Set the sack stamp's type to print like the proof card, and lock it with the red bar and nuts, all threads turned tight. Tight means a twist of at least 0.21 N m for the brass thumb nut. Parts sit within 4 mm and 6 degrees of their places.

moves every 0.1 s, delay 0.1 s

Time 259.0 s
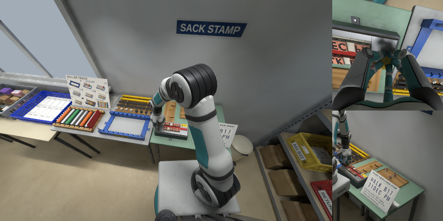C552 R485688364500600500440500580019t500480646i515491646m511510646r494516646l479498645e518547307

R501498499500510500500i482517486m483487488r506476486l523497489
Ri482519486r504475486l523495489
Rm482489488l523494489
R501498499501501500500i482520486r503474486l524493488
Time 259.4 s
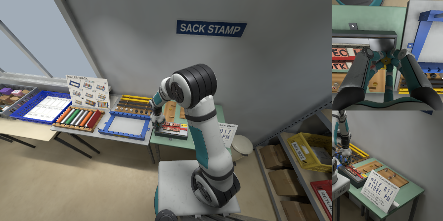C552 R485688364500600500453500588018t500480646i514491646m512509646r495516646l479499646e518547307

Ri482520485m481489487r502473485l524492487
Ri482521484m481490487l525491487
R502499498t500510495i486507491m487492492r502481491l518495492
Rt500504498i496498499m498497498r501495498l505500498
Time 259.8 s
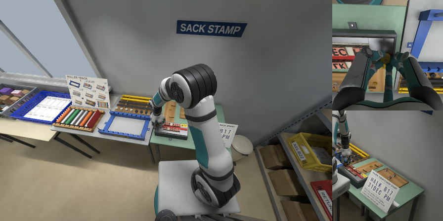C552 R484688364500600501452499588017t500478646i514505644m508510645r495514646l479496646e518547307

Rt500502500i503495503m503499501r500502501l500502500
Rt500501500i503496502m503499501r500502500l499501500
Rt500500499i501496500m503499499
Ri500497499m503499499r499500499l499499499
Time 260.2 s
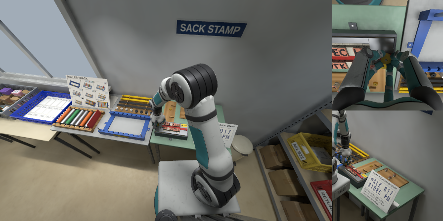C552 R485688364500600501453499588022t500477647i518500647m511512647r495517647l477499646e518547307

Rt500497499i502496500m504501499r497502499l497498499
Rr496502499
Rt500498500
Rt500501500r497501500l500500501
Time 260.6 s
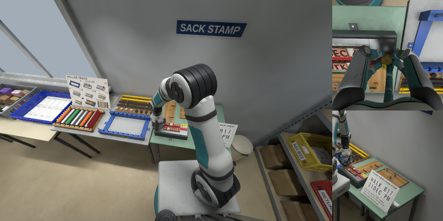C552 R485688364500600501453500588027t500475646i520496646m514513645r493519646l475497645e518547307

Rt500502500r499500500l502501500
Rr501500500
Ri503498500m501505501r497501501l501498501
Rt500499501i503497500m501506501r495501501l500496501
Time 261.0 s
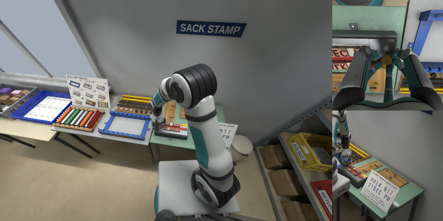C552 R485688364500600501453500588027t500476646i520495646m515513645r491520646l476497646e518547307

Rm500506501
R502496501i502499500r497500500l500497500
R505487509i501499500
R510479520500501500500r499500500
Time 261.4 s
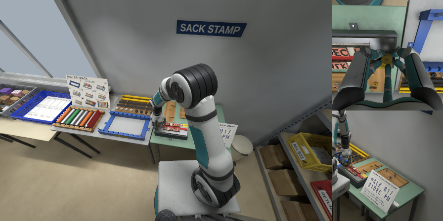C552 R485687364500600500453500588033t500475647i523493646m515520647r486520646l476493647e519547307

R518479536500505500500
R525485550500511500500
R528497556500521500500
R528508557500530500500
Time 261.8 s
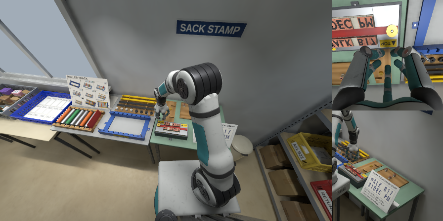C552 R493680382500600500464500593033t500475647i523492646m515520647r486520646l476492647e523548311

R527518555500535500500
R526525553501537500500
R525530550501536500500
R523530546501532500500
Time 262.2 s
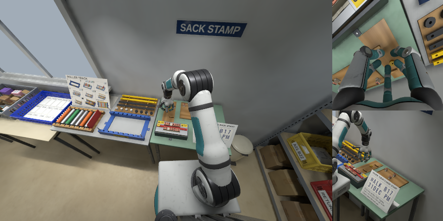C552 R503687403500600499509501600033t500475647i523492646m515520647r486520646l476492647e526561326

R518526536501524500500
R513519525501515500500
R507509512
R502502503
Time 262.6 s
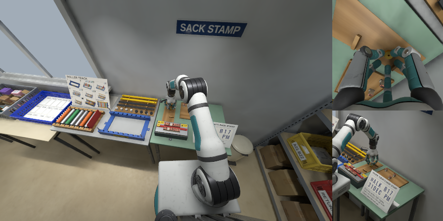C552 R511699419500600499545501589033t500475647i523492646m515520647r486520646l476492647e529577337

R500499499501500500500
hold
R501501499
R501506499
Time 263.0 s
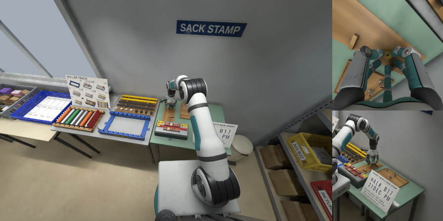C552 R511699420500600500545500589033t500475647i523492646m515520647r486520646l476492647e529578338

R501511499
R501512499
R501510500
R501506500
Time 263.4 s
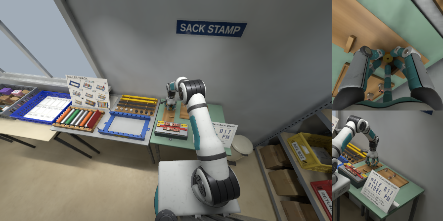C552 R511704420500600500545500589033t500475647i523492646m515520647r486520646l476492647e529581339

R501504499
hold
hold
Rt500502500m498498500r501498500
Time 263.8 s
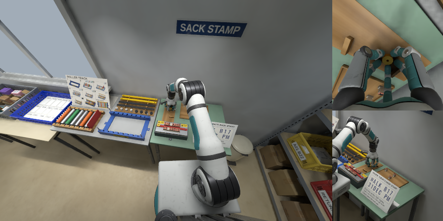C552 R511706420500600500545500589033t500475647i523492646m515520647r486520646l476492647e529583340

Rt500507500m495493500r505493500
Rt500506500
Rm496494500
Rt500504499m495494499r504494499
Rt500507498m493493497r505492498
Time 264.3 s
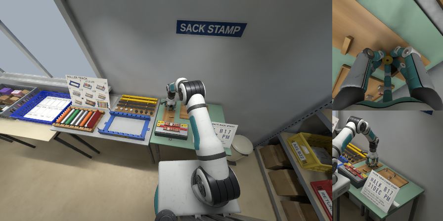C552 R511706420500600500545500589024t500479648i523492646m512515648r489516647l476492647e529582340

Rt500509496m492492495r507490496
Rt500512495m491492494r508489495
Rt500514493m491492493r509489493
Rt500516491m491493494
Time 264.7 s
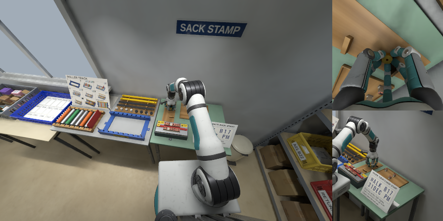C552 R511706420500600500545500589021t500479648i523492646m510513648r489514649l476492647e529582340

hold
hold
R503488495500493500500
R505476490500484500500
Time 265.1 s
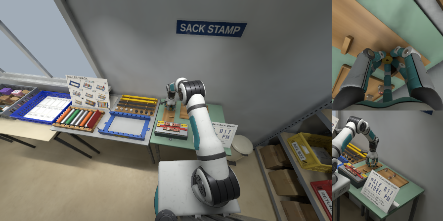C552 R511706420500600500545500589021t500480647i523492646m510514648r489515649l476492647e529582340

R507469484500472500500
R509470479500461500500
R510471477500454500500
R511473476500452500500
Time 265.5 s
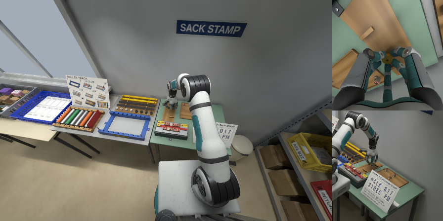C552 R513695414500600501507499600021t500481647i523492646m510515648r489515649l476492647e530571334

R511475474500451500500
R511476473499451500500
R511478472499451500500
R512481470500450500500
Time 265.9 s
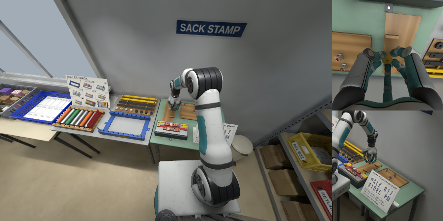C552 R518684403500600501440499580021t500481647i523492646m510515648r489515649l476492647e533558325

R513485468500450499500
R514488467500451499500
R514492467499451500500
R515494466499451500500
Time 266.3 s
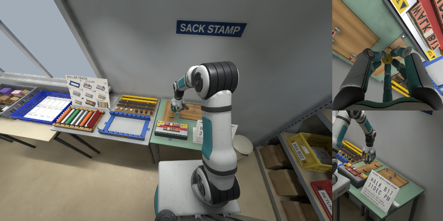C552 R523678390500600501402500519021t500481647i523492646m510515648r489515649l476492647e536548314

R515497466500451500500
R514500465500451500500
R514503466500450500500
R514504466499451499500
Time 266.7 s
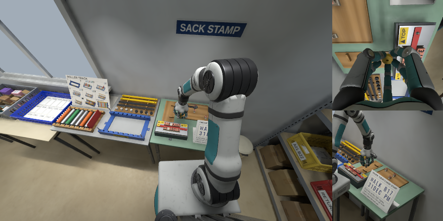C552 R529677376499600500414500448021t500481647i523492646m510515648r489515649l476492647e539541305

R514505466499454499500
R514507467500458500500
R513508469500469500500
R511507473500481500500
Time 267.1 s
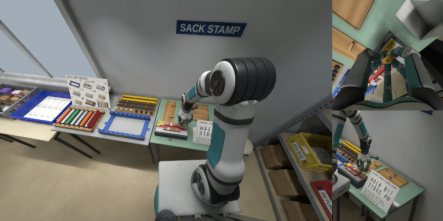C552 R534679362500600500466500406021t500481647i523492646m510515648r489515649l476492647e542537299

R507504484500491500500
hold
R501499499
hold
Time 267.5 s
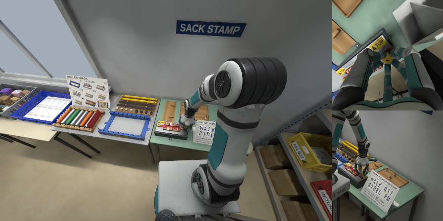C552 R537682355500600500484500401021t500481647i523492646m510515648r489515649l476492647e543536296

R501500499
R502504499
R503507499
R502507500
R501506500
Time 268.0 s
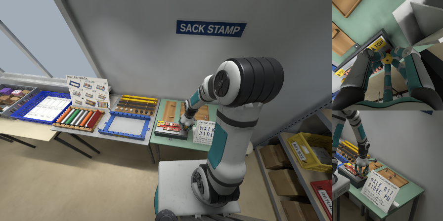C552 R538683355500600500483500401021t500481647i523492646m510515648r489515649l476492647e543537298

R501505499500499500500
R501504499
R501504499
R501503499
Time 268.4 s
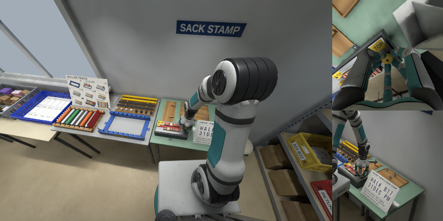C552 R538686355500600500484500401021t500481647i523492646m510515648r489516649l476492647e542538300

hold
hold
R500501499500502500500t500501500i497501500m499497499r502496498l503501500
R500501499500505500500i496502500l505501500
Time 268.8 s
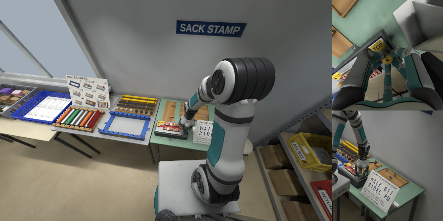C552 R538687355500600499484499401021t500481647i523492646m510515648r489515649l476492647e542538301

R501500499501507500500t500501499i496502500
R501501500501509500500t500502499i495502500l505502500
R501501500500513501500i500500499l505502500
R501501500500518501500i498501499m497497498l501501499
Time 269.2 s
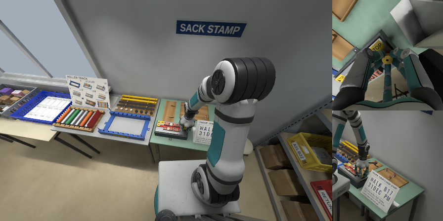C552 R538687355500600500475500403023t500479647i520493647m512514648r489516648l481493647e542538301

R501501500500528500500t500507497i492503496m493492495r506490495l506502496
R501500500500538500500t500511495i486505493m489487491r509486491l511503493
R501500500500546500500t500513494i484505492m487485490r511483489l515504492
R501500500500551500500m488485490
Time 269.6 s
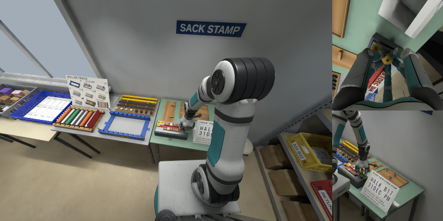C552 R538687355500600499439499420021t500480647i519494646m511514648r490515648l482494646e543538301

R501500500500553500500m488486490
R501500499500553500500i485506492
R501500499500552500500l514503493
R501500499500552500500
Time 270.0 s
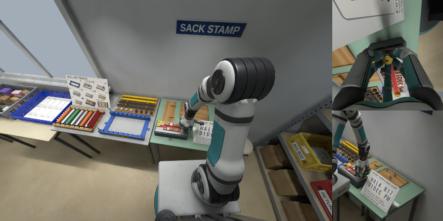C552 R538687355499600500403499475020t500480647i519493646m511513647r490515648l482495646e543538301

R501500499500552500500
R501500499500552500500
R501500498500553500500
R501500498500553500500
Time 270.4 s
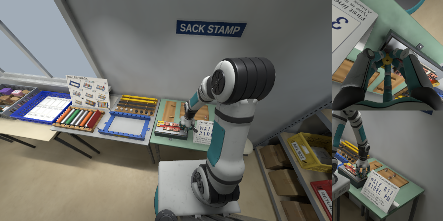C552 R538687355500600500419499558020t500480647i519494646m511513647r490515648l482494646e542538301

R501500498500552500500
R501500498500552500500
R501500498500553500500
R501500498500553501500
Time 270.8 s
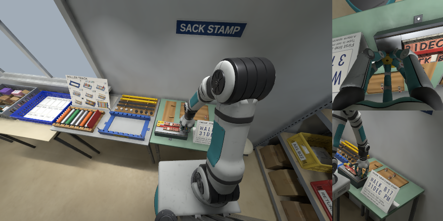C552 R538687355500600501473499596020t500480647i519494646m511513647r490515648l482494646e542538301

R500500498500552501500
R500500498500552500500
R500500498499553500500
R500499498500553501500
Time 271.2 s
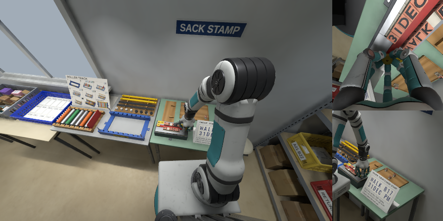C552 R538687355501600501557499582020t500480647i519494646m511513647r490515648l482494646e542538301

R500499498500552501500t500512493i486505493r512484489l515502492
R499500499500552500500
R499500499500553500500
R499499499500553500500
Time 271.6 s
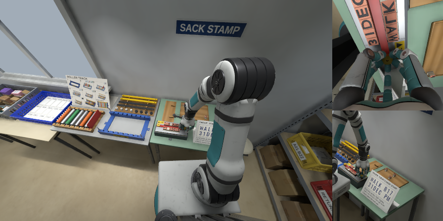C552 R538687355501600500598499518020t500481647i519494646m511513647r490515648l482494646e542538301

R500499499500552500500
R500499499500552500500
R500499500501552501500
R500499500501551501500
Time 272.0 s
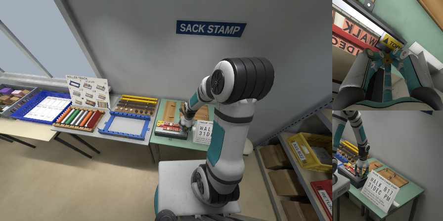C552 R538687355501600499588499453020t500480647i519494647m511513647r490515648l482494646e542538301

R500499500500543500500
R500499500500532500500
R500499500500517500500
R500499500501506500500
